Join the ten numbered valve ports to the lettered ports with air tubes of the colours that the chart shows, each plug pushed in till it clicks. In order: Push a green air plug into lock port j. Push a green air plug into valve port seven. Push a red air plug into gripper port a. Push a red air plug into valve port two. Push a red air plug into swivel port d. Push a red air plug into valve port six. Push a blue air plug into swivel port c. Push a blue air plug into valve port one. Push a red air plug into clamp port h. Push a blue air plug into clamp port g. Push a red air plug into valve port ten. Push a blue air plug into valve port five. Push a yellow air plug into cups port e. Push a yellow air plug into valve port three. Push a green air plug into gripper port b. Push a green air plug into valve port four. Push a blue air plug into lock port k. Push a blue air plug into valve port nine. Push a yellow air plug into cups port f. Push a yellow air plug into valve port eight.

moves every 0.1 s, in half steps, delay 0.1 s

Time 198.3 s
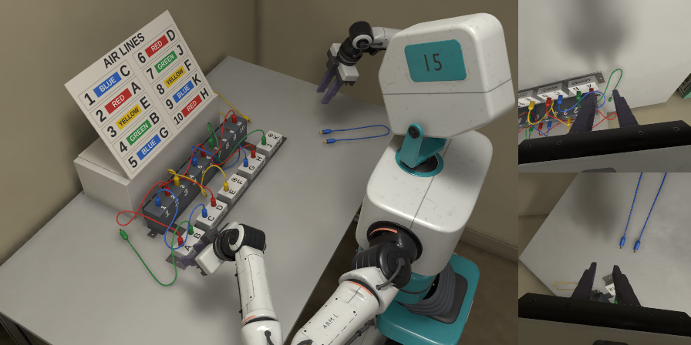C546 R549758578470594517524525406036e644708567 L453768431447575539440499420037e507711332

L395504559493518495500
L398512571495518497500
L405526576496518495500
L407536577496518495500
L409544573497516498500
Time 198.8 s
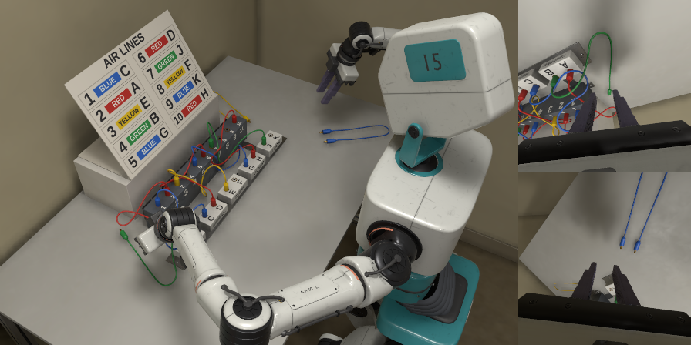C546 R549759579470594517524525406036e644707567 L426771448459580544427500432037e492704352

L414544570498514499500
L428540560498512499500
L444532547498508499500
L470518526
hold
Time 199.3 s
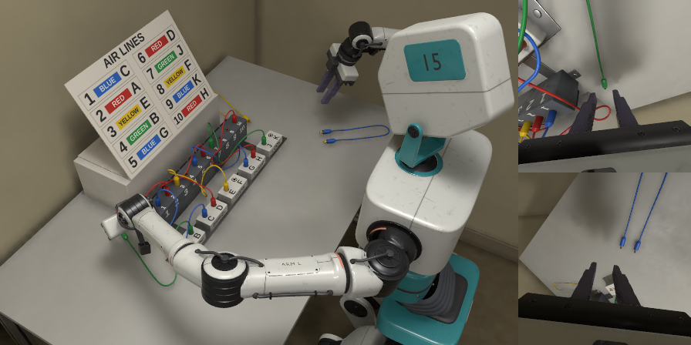C546 R549759579470594517524525406036e644707567 L406781464467582546420501441037e482712379

L500502500
L500502500499500502500
L499506502499500502487
L498520506
L494536508
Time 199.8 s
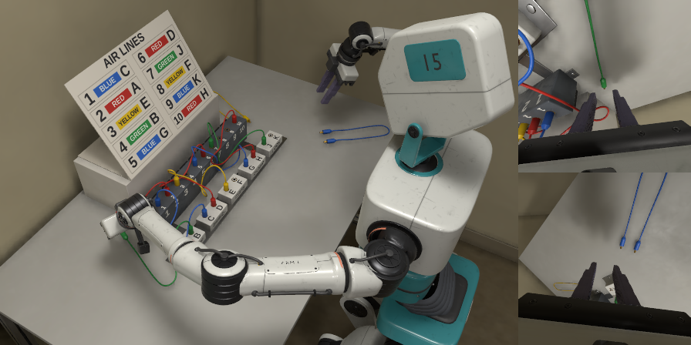C546 R549759579470594517524525406036e644708567 L406782464466582546420500441037e482713381

L493546510
L494548508
L497538505
L499526502
L500512500
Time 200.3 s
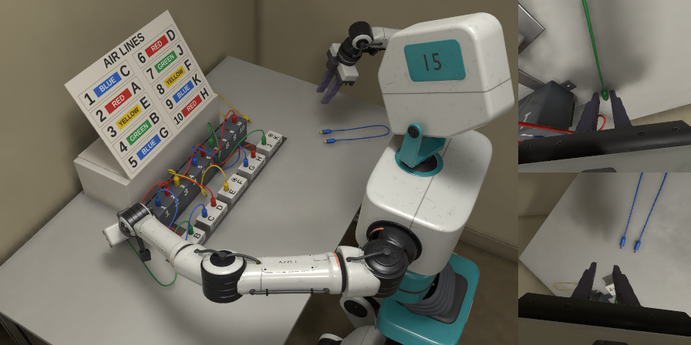C546 R549759579470594517524525406036e644708567 L404793466466582546420500440024e481719386

L500504500
hold
L500504500500500500477
hold
hold
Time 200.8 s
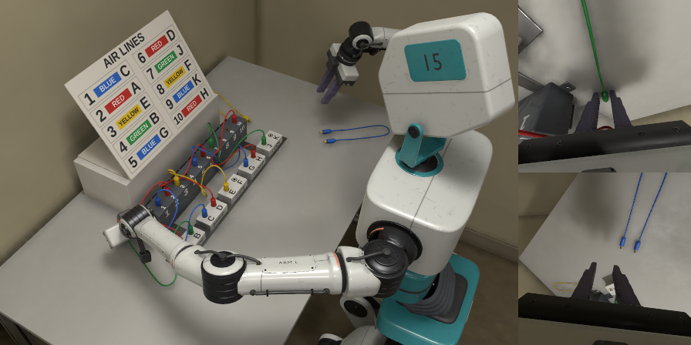C546 R549759579470594517524525406036e644708567 L404793466466582546420500440024e481720386

hold
hold
hold
hold
hold
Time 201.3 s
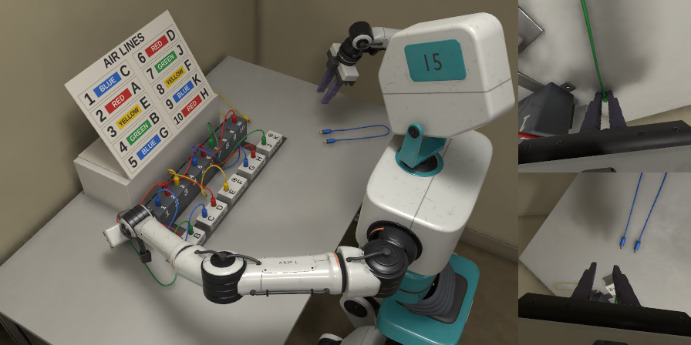C546 R549759579470594517524525406036e644708567 L405793466466582546420500441014e481720386

L501474496499502502500
L507444490497508505500e503458478
L527424468491516513500e511438442
L552428441484526523500e521440405
L570448422479532527500
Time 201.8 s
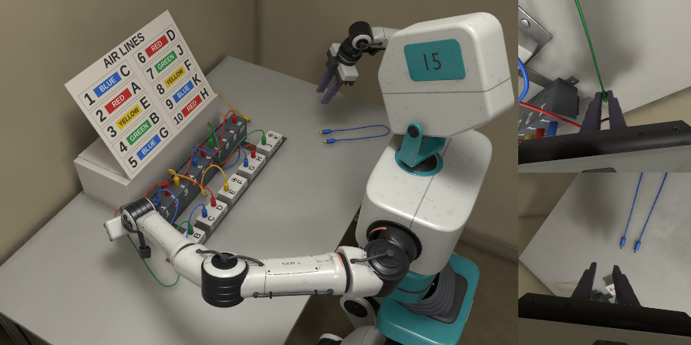C546 R549759579470594517524525406036e644707567 L409782461463581545415490448014e482712379

L581466413478534529500
L589476413474538531500
L594478419471540531500
L598480427467540533500
L602480432466542535500
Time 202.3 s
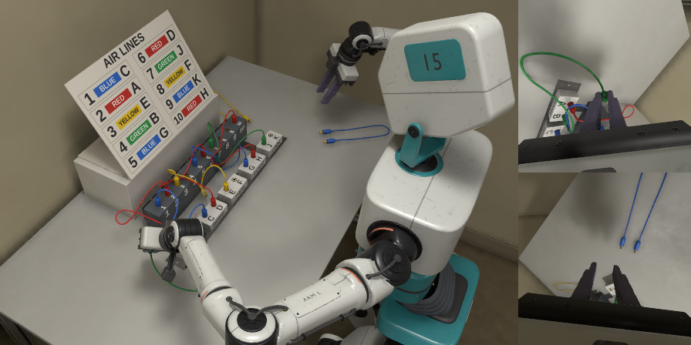C546 R549759579470594517524525406036e644707567 L432772439453578541412455485014e495706347

L607480442464542536500
L610480463462542535500
L597478513459540535500
L584476562456540536500
L567478594455540534500
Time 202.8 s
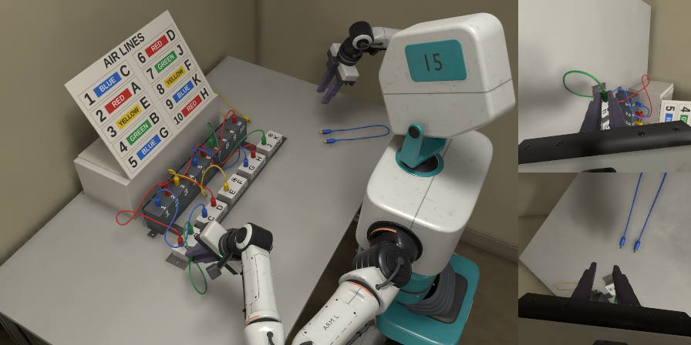C546 R549758578470594517524525406036e644707567 L459766432442573536436432536014e507712332

L553480607456540533500e412408658
L545482611455538530500
L538482611456536528500
L518482616456536528500
L492484618456536528500
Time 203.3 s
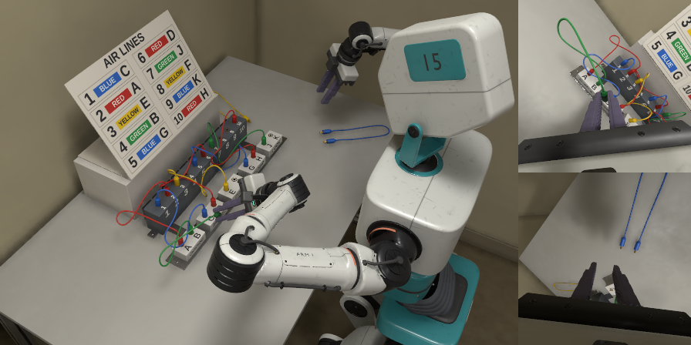C546 R549759579470594517524525406036e644707567 L472761462432567528477443579014e488690375

L463488615456534526500
L440490606457532524500e521482604
L424492601458530522500
L421492598461528522500
L425504592465522520500
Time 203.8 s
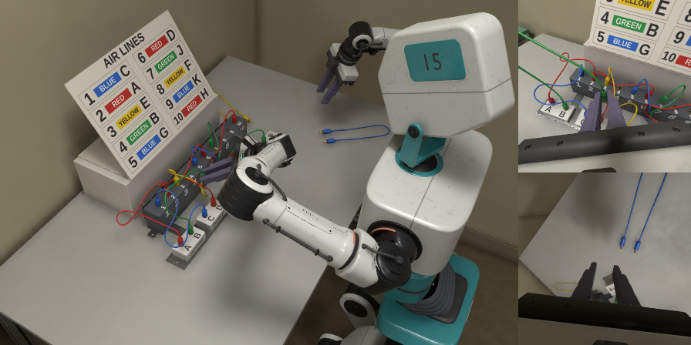C546 R549759579470594517524525406036e644707567 L459758492424561522513480597014e492684409

L431514584470520516500
L453532555483514510500
L476544525495506504500
L488532507
hold
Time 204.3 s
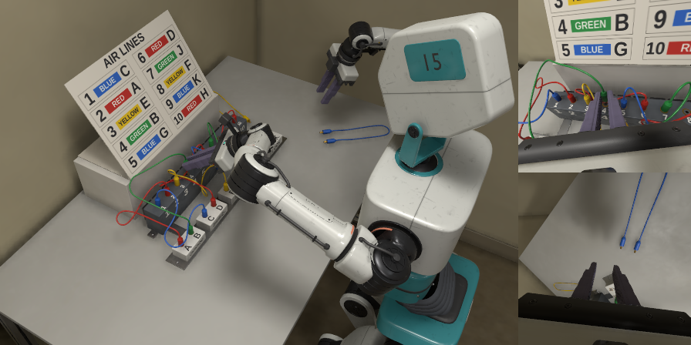C546 R549759579470594517524525406036e644707567 L446765507421557520525500597014e495692426

hold
hold
hold
L501510498
L499520497
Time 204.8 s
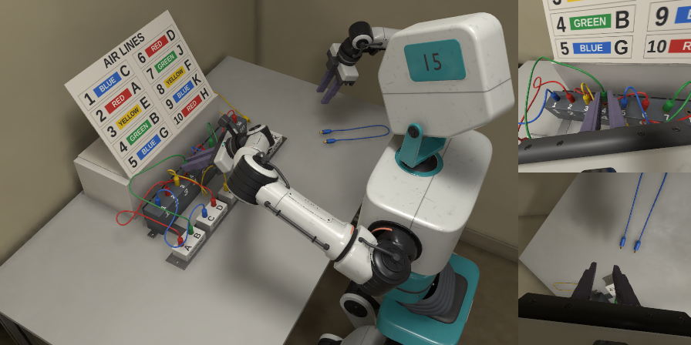C546 R549759579470594517524525406036e644707567 L446765507421557521525500597014e495693426

L499522497
L501520498
hold
hold
hold
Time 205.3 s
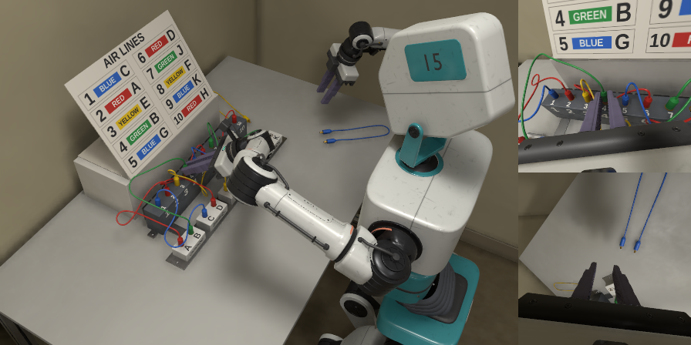C546 R549759578470594517524525406036e644707567 L446769507420557521525500597014e494695427

hold
hold
L502516501
L502526501
L502532501
L502536501
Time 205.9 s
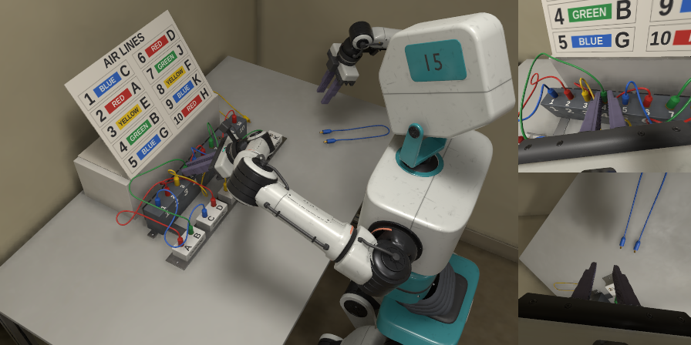C546 R549758578470594517524525406036e644707567 L446770507420556521525500597014e494696427

L502534501
L502530501
L502516501
L502502501
L502498501
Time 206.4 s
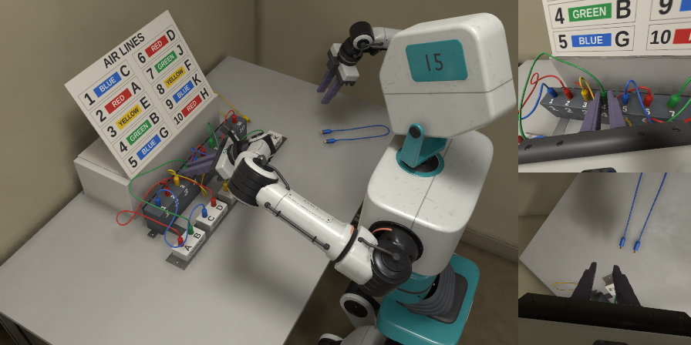C546 R550759578470594517524525406036e644708567 L446770507419555521525500597014e494696428

hold
hold
L503498499500500500500
L503500499500500500515
L503500499500500500510
hold
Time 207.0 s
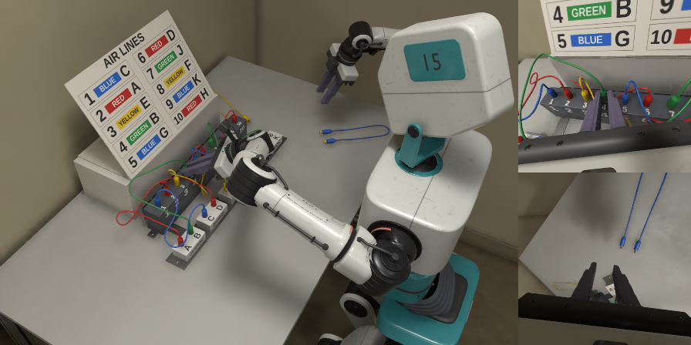C546 R549759579470594517524525406036e644707567 L446770507421557521525500597014e494695427

hold
hold
L500498500
L497498501
L494496501
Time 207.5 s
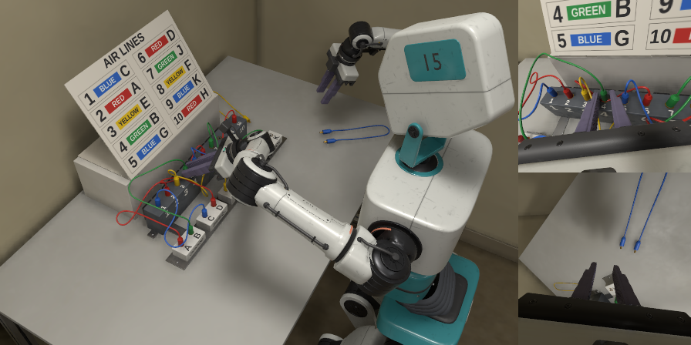C546 R549759579470594517524525406036e644707567 L446770507421557521525500597024e494695427

L492492502
hold
hold
hold
L499500502500500500477
hold
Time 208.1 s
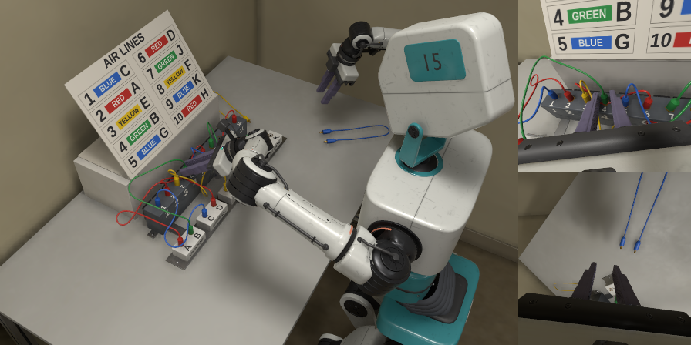C546 R549759579470594517524525406036e644707567 L445769507421557521525500597024e494695427

L500500500
hold
hold
hold
hold
hold
